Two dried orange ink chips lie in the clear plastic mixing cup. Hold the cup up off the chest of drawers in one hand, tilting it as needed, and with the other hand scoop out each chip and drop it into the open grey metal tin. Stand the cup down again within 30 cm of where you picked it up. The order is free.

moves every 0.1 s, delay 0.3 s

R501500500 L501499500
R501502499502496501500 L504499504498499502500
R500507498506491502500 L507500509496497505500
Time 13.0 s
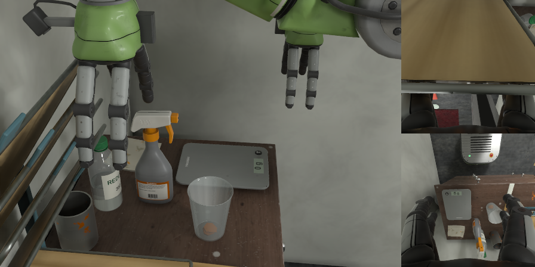C532 R544596443500600500490500400126t518426647i518574647m482574647r482426647e616562448 L472569361500600500510500600126t518574647i518426647m482426647r482574647e546530355

R500510498509487502500 L510500514493497507500
R500511498510485502500 L512499517492497508500
R498511498511484503500 L513498518491499509500
R496511497510484504500 L513498517491501509500
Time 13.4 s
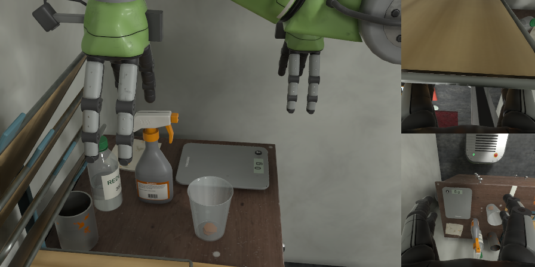C532 R543599443498600506499506400126t518426647i518574647m482574647r482426647e616563448 L473569363495600496507505600126t518574647i518426647m482426647r482574647e548532356

R495511496510484504500 L512500513491502509500
R495511496510484504500 L511501509491503509500
R495510496510484504500 L510502505491503510500
R494510496510484505500 L509502500491502512500
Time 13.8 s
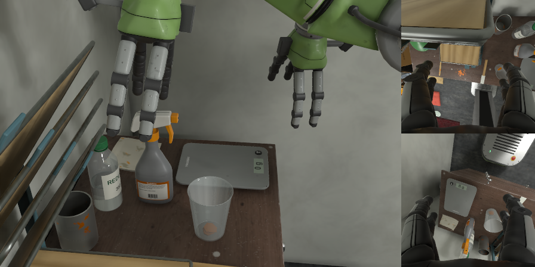C532 R542603442490598520522522405126t518426647i518574647m482574647r482426647e618568449 L478568371482597482505519598126t518574647i518426647m482426647r482574647e556538362

R494510496510484505500 L508503496492501512500
R494509496509484505500 L508503494493500512500
R493509496509484505500 L507504492493500513500
R493510496509484505500 L506505492493501513500
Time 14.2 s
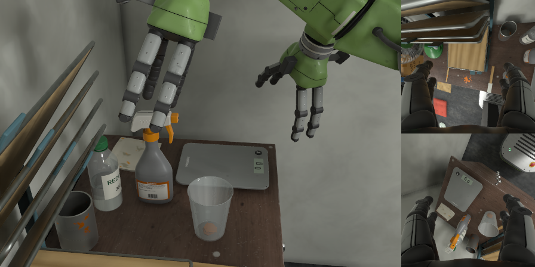C532 R538608441478593531542538417126t518426647i518574647m482574647r482426647e620572450 L481569372466589471504533594126t518574647i518426647m482426647r482574647e566546365

R493510496509484505500 L506506493493501513500
R493509496510484506500 L506507495493502513500
R493509496510484506500 L505507496493503513500
R494509497509484505500 L505507497494503513500
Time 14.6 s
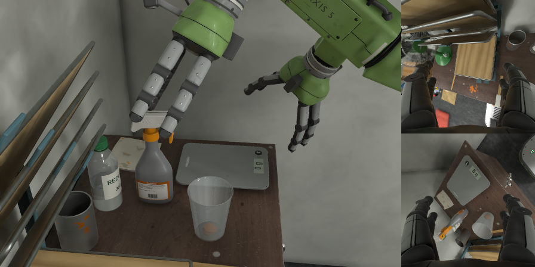C532 R535612439463586536557551436126t518426647i518574647m482574647r482426647e623576453 L483571369449578462498543590126t518574647i518426647m482426647r482574647e576556363

R494509497509484505500 L505508499494503513500
R494510497510484505500 L505508501494503514500
R495510498510484505500 L505508501494504514500
R496509498510484505500 L506509502494504513500
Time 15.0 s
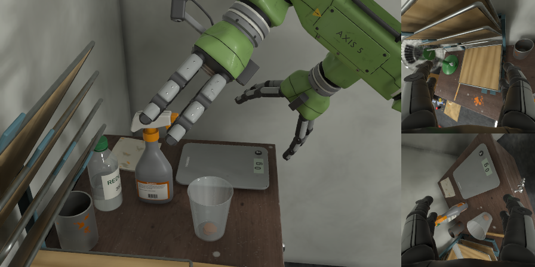C532 R531616438448577537565564459126t518426647i518574647m482574647r482426647e627579456 L485573367434562458492550586126t518574647i518426647m482426647r482574647e586565360

R496509498510484505500 L506509504495504513500
R496509499510484505500 L506509504495505514500
R497509500510484505500 L507509504495505514500
R497509500511484504500 L507510504495505513500
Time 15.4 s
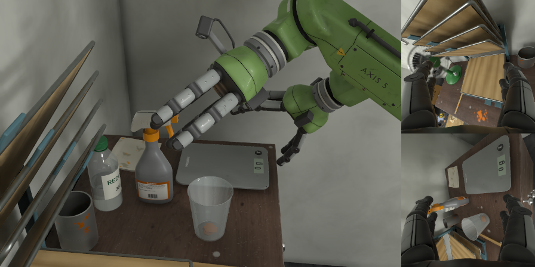C532 R528620437434567534567573486126t518426647i518574647m482574647r482426647e631580460 L486577368421544457486556582126t518574647i518426647m482426647r482574647e596572355

R498509500511485504500 L507510505495506513500
R499509500511485504500 L507510505495506513500
R499508500511485504500e508498503 L508511505496506513500e514516488
R499508500511485504500e512496502 L509511505496507513500e508511493
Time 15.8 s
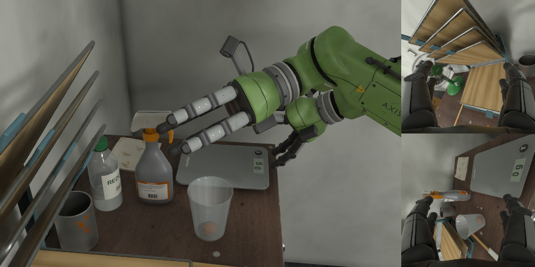C532 R525624436423558527562577514126t518426647i518574647m482574647r482426647e636580463 L489580370411524461481559579126t518574647i518426647m482426647r482574647e604578350

R500508500511485504500 L509510506496508513500
R500508499512485504500 L509511506495508512500
R500509497512485503500 L510512507495509511500
R500508496512485503500 L511511508496510511500
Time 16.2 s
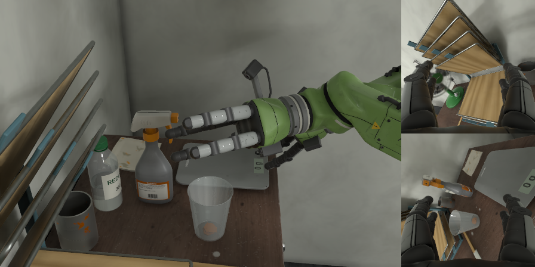C532 R524628436415549518552576540126t518426647i518574647m482574647r482426647e641580465 L492584373405504469477560577126t518574647i518426647m482426647r482574647e610583345

R501508496512485503500 L512511508496510510500
R500507494511485504500 L512511508495511510500
R500507493511485503500 L513510509495511509500
R499507492511484503500 L514510510495512508500
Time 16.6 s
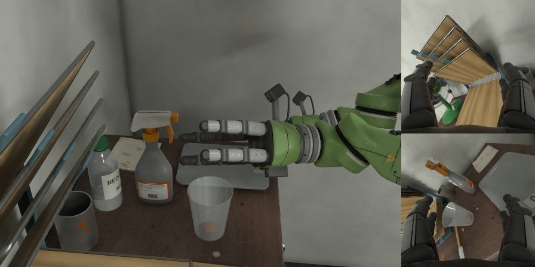C532 R524632434409542505534567566126t518426647i518574647m482574647r482426647e646579464 L497589378402485484478562576126t518574647i518426647m482426647r482574647e617586340

R499507492511484503500 L514508510495512507500
R499507491511485503500 L515508510495512506500
R498506490511485503500 L515507511494513506500
R497506490511484503500 L516506511494513505500
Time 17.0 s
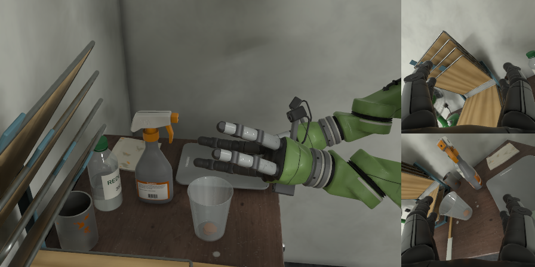C532 R524635431408538492516557580126t518426647i518574647m482574647r482426647e647579461 L502593382403474501483565574126t518574647i518426647m482426647r482574647e620587338

R496506490511484503500 L517506511493513504500
R496506490511485503500 L517506512493513503500
R496504490511485503500 L517506513493513502500
R495504492511484503500 L518507514492513501500
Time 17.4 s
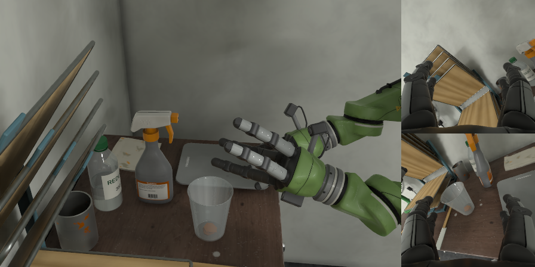C532 R523637426410536477494543590126t518426647i518574647m482574647r482426647e646578455 L509596388408468521491570571126t518574647i518426647m482426647r482574647e625587336

R494505494511484503500 L519507515492513500500
R494505496512485503500 L518507516492513499500
R494505498512485502500 L518509517492513497500
R494506500512485501500 L519509517492512497500
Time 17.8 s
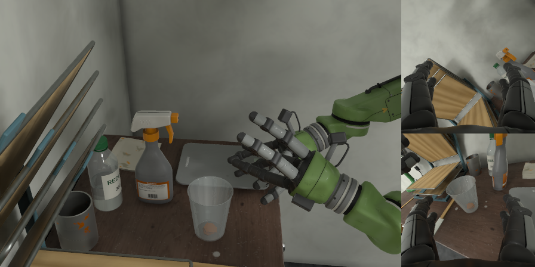C532 R521639422415536463471526592126t518426647i518574647m482574647r482426647e641577450 L516599394414470541503578563126t518574647i518426647m482426647r482574647e631586335

R494506502512486501500 L519508516492512497500
R494506503511487501500 L517507515493511496500
R496504502508491500500 L512505512496508497500
R499502501
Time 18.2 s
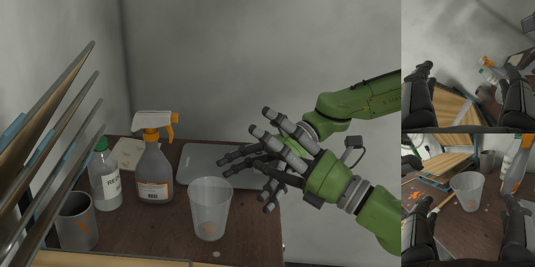C532 R518642421423541451450508586126t518426647i518574647m482574647r482426647e634578447 L524603402422480559517584551126t518574647i518426647m482426647r482574647e636584334

hold
R500500500500500500500
Lt500499500i500501500m500501500r500499500
R497502498t500506500i500494500m500494500r500506500 Lt500494500i500506500m500506500r500494500
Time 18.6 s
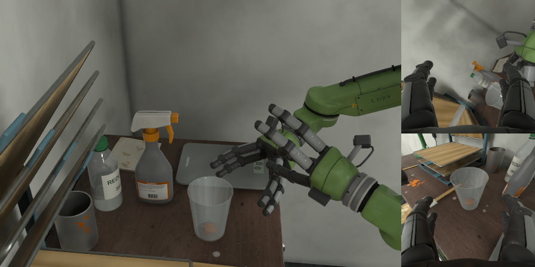C532 R517644422428545447441500581126t518426647i518574647m482574647r482426647e629578446 L528605406427486567524586545126t518574647i518426647m482426647r482574647e638583334

R492507494t500512500i500488500m500488500r500512500 Lt500489500i500512500m500512500r500488500
R486511491t500511500i500489500m500489500r500511500 Lt500489500i500511500m500511500r500489500
R482514489t500509499i500489499m500490499r500510499 Lt500491500i500511500m500511500r500489500
R480516488t500506500i500496500m500496500r500504500 Lt500494500i500511500m500511500r500489500
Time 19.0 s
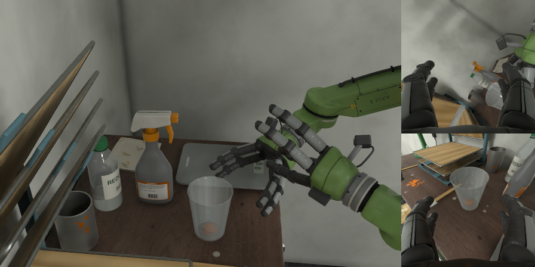C532 R516645421428545447441500581123t518430647i518570647m482570647r482430647e629579446 L529605406427486567524586545123t518570647i518430647m482430647r482570647e638583334

R480516488t500504500i500496500m500496500r500504500 Lt500495500i500511500m500511500r500489500
R483514489t500499501i500492501m500492501r500508501 Lt500495500i500511500m500511500r500489500
R486512491t500510502i500475500m500475500r500525500 Lt500493500i500511500m500511500r500489500
R491508494t500501500i500501500m500500499r500500499 Lt500492500i500511500m500511500r500489500
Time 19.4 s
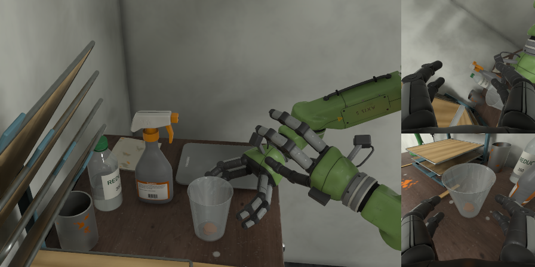C532 R508651416428545447441500581100t518442647i518558647m482558647r482442647e620583448 L528605406427486567524586545096t518558647i518445647m482445647r482555647e638583334

Rt500500499i500508499 Lt500491500i500511500m500511500r500489500
R500500500r500487499 Lt500491500i500512500m500512500r500488500
Rm500506500 Lt500491500i500512500m500512500r500488500
Rm500502500r500498500 Lt500492500i500512500m500512500r500488500
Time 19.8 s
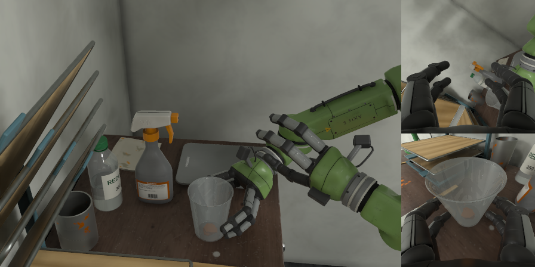C532 R503656412428545447441500581085t518446648i518548648m482547647r482453647e613585448 L528605406427486567524586545074t518549647i518459647m482459647r482541647e638583334

Lt500489500i500506500m500506500r500494500
R501500500500499500500 Lt500488500i500506500m500506500r500494500
Lt500487500
Lt500495499i500509498m500509498r500491498
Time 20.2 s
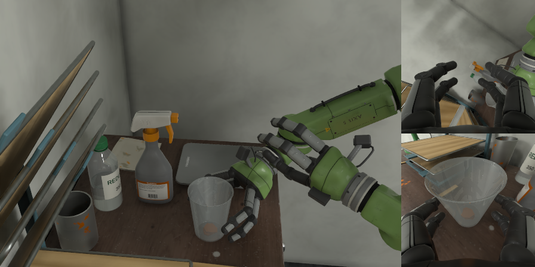C532 R503656412428545447441500581095t518444647i518556647m482556647r482444646e612585448 L528605406427486567524586545049t518538647i518473647m482473647r482527647e638583334

R500499500 Lt500486495i500523492m500523492r500477492
Rt500503500i500498500m500497500r500503500 Lt500497500i500499500m500499500r500501500
Rt500506500i500495500m500495500r500505500 Lt500500501i500493502m500493502r500507502
Ri500495500m500494500r500505500
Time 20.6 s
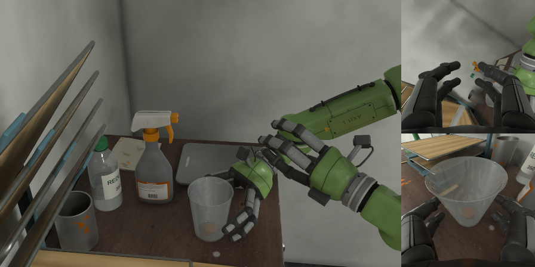C532 R503656412428545447440500580096t518444647i518556647m482556646r482444646e612585448 L528605406427486567524586545028t518525646i518480646m482480646r482520646e638583334

Ri500495500m500494500r500506500
Ri500495500m500494500r500506500
Rt500501500i500495500m500495500r500506500
Rt500502500i500495500m500495500r500506500
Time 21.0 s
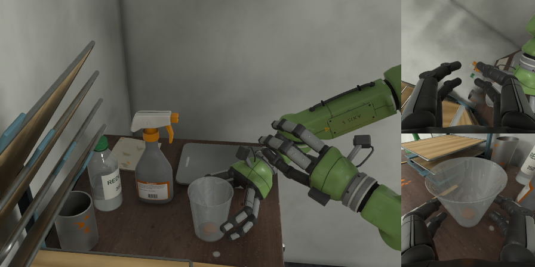C532 R503656412428545447440500580086t518450647i518552647m482551646r482449646e612585448 L528605406427486567524586545027t518522646i518479646m482479646r482521646e638583334

Rt500503500i500495500m500495500r500505500
Rt500504500i500495500m500495500r500505500
Rt500504500i500495500m500495500r500505500
Rt500504500i500495500m500495500r500505500
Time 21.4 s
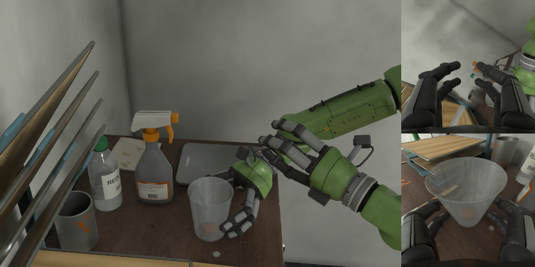C532 R503656412428545447440500580078t518451647i518546646m482545646r482456646e612585448 L528605406427486567524586545028t518522646i518478646m482478646r482522646e638583334

Rt500504500i500495500m500495500r500505500
Rt500505500i500500501m500495500r500500501
Rt500499500i500501500m500495500r500499500
Rt500502500i500495500m500497500r500504500
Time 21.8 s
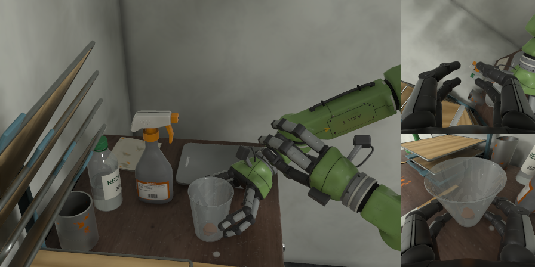C532 R503656412428545447440500580070t518456647i518542647m482539646r482460646e612585448 L528605406427486567524586545028t518522646i518478646m482478646r482522646e638583334

Rt500506499i500489499m500492499r500510499
Rt500509499i500488498m500491498r500512498
hold
Ri500490499m500491499
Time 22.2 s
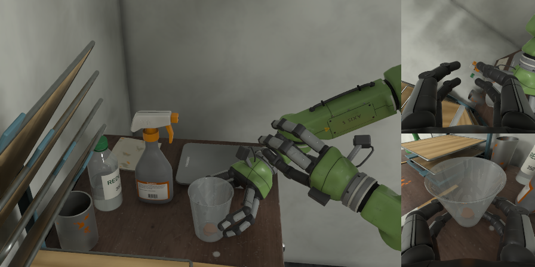C532 R503656412428545447440500580068t518456647i518541647m482536647r482460647e612585448 L528605406427486567524586545028t518522646i518478646m482478646r482522646e638583334

hold
Rr500509499
R501498500
R502488501
R504476502501499499500
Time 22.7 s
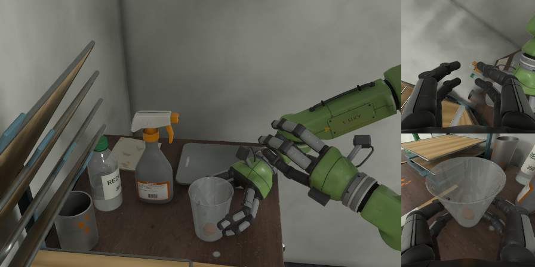C532 R503656412428545447440500580065t518459646i518539646m482535646r482463646e612585448 L528605406427486567524586545028t518522646i518478646m482478646r482522646e638583334

R505465504505494498500
R506461507510490496500
R504462510512488496500
R502467511513487496500
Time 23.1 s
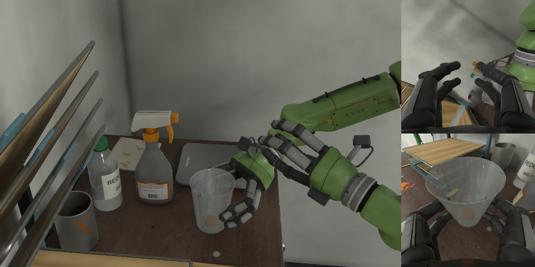C532 R504649413430547446439499579065t518459646i518539646m482535646r482463646e615583448 L528605406427486567524586545028t518522646i518478646m482478646r482522646e638583334

R501471511514487496500
R501473512514487496500
R500475512514487497500
R500477512514486498500
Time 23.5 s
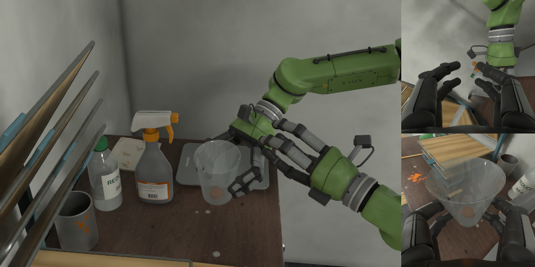C532 R506634417442560445426489566065t518459646i518539646m482535646r482463646e616574448 L528605406427486567524586545028t518522646i518478646m482478646r482522646e638583334

R501479512514486499500e487494501 Le500499500
R500480512514487499500e488499501 Le500498500
R499480511514487500500e487500501
R499481511514487500500e488497501
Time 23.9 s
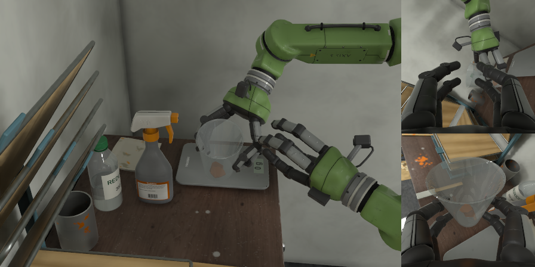C532 R506624422455573449414480547065t518459646i518539646m482535646r482463646e612568448 L528605406427486567524586545028t518522646i518478646m482478646r482522646e638583334

R500483511514487501500e489497501 Le500499500
R499483511514487502500e490501501 Le500498500
R500485511514486503500e491501500
R499485511513487503500
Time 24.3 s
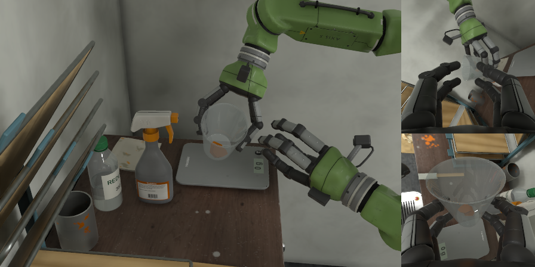C532 R506616428463583458408471525065t518459646i518539646m482535646r482463646e607567449 L528605406427486567524586545028t518522646i518478646m482478646r482522646e638582334

R499486510513487504500
R499487510513487505500
R499489510513487505500
R498489509513488506500
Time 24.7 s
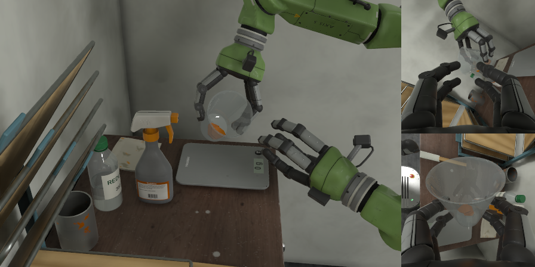C532 R506609433466588468407464500065t518459646i518539646m482535646r482463646e603567449 L528605406427486567524586545028t518522646i518478646m482478646r482522646e637582334

R498491508512488507500
R499492508511487507500
R498493507511487507500
R497494506511488508500
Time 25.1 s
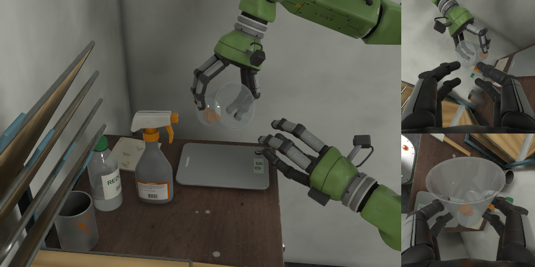C532 R504605437462590478413458475065t518459646i518539646m482535646r482463646e603567448 L528605406427486567524586545028t518522646i518478646m482478646r482522646e637582334

R498496504509490508500
R498497502507491507500
R499498501505495504500
hold
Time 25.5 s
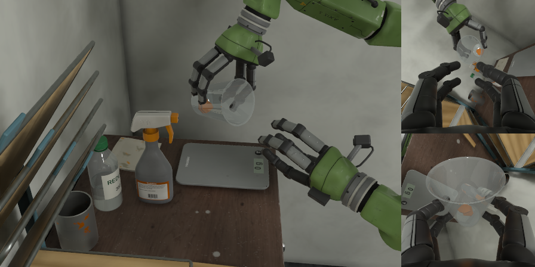C532 R503602441456588485425454452065t518459646i518539646m482535646r482463646e604568448 L528605406427486567524586545028t518522646i518478646m482478646r482522646e637582334

R501500500500500500500
hold
L500500501
R500498499501500502500 L494503509499500500500
R501497498502500503500 L487506519
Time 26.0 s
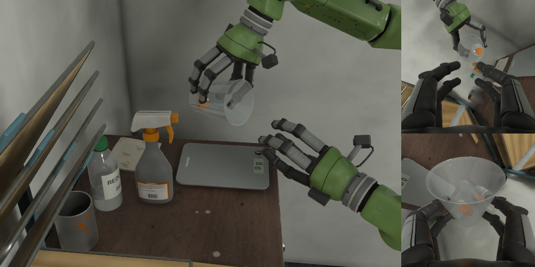C532 R502602441452587487431453445065t518459646i518539646m482535646r482463646e606570448 L528605406427486567524586545028t518522646i518478646m482478646r482522646e637582334

R501498498502499502500 L482508526
L480509529
L480509527
L483508522
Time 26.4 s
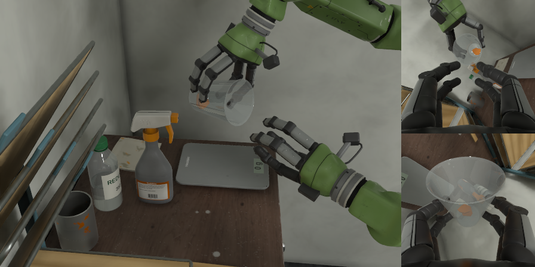C532 R503601440450586488432453444065t518459646i518539646m482535646r482463646e607570448 L523608413427486567524586544028t518522646i518478646m482478646r482522646e630586335

L488508520502500498500
L492508520506501495500
L494508519507501495500
L495507516506501496500
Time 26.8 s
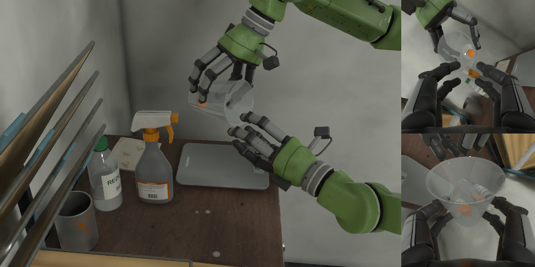C532 R502601441450586488432453443065t518459646i518539646m482535646r482463646e607570448 L515611422427486567524586545028t518522646i518478646m482478646r482522646e620589339

R502497499503500503500 L497504511507501500500
R503495498506500506500 L499502505507500504500
R504495497508500508500 L499500502506500506500
R505494496509500509500 L500500501505500506500
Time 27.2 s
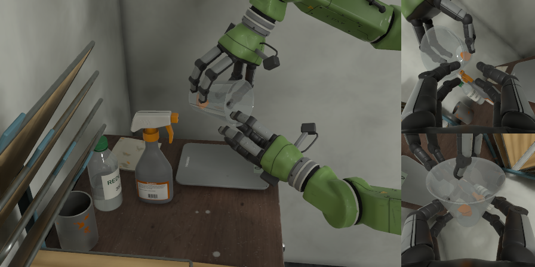C532 R502601441449585489433453443065t518459646i518539646m482535646r482463646e607570448 L512614430427483566530579553028t518522646i518478646m482478646r482522646e612592343

R505494496509500509500 L500500500504500505500
R504494497508500508500 L500500500503500503500
R503497498505500505500 L500500500502500502500
hold
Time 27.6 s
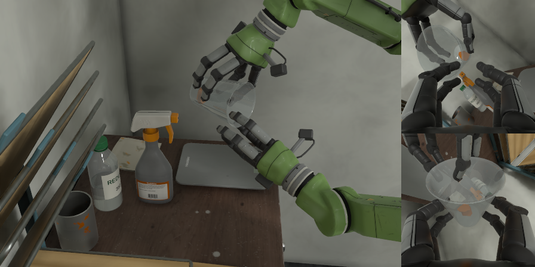C532 R503598440439579499439452437065t518459646i518539646m482535646r482463646e613572448 L512615431429471564523576560028t518522646i518478646m482478646r482522646e608594347

hold
hold
hold
hold
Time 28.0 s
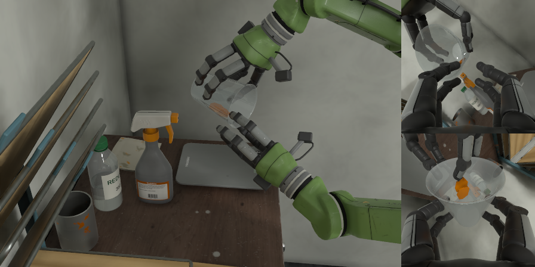C532 R504597439435576503442452435065t518459646i518539646m482535646r482463646e617574448 L511614431430468564521576562029t518522646i518478647m482478646r482522646e605594349

hold
L502499500
R502499499
hold
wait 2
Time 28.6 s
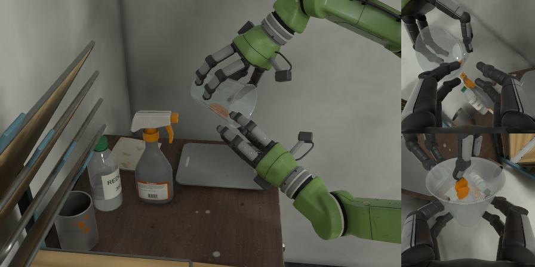C532 R504597439435576503441452435065t518459646i518539646m482535646r482463646e617574448 L512614431430468564521576562029t518522646i518478647m482478646r482522646e606594349

R500501501497501497500 L501499499499500499500
R498503502494502494500 L501498499498500497500
R498503503493501493500 L501498498498500497500
R498502502493500493500 L502499499498500497500
